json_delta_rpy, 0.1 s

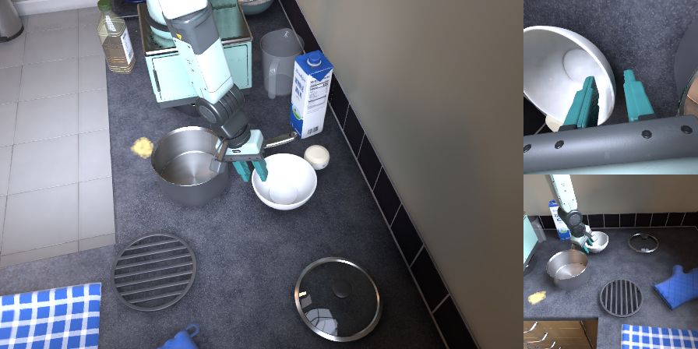R 368 68 63, 14 28 -95, -43 -85 -31, 34. Camera 975 -74 884, -58 15 -80, 24 97 1

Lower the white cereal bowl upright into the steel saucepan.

{}
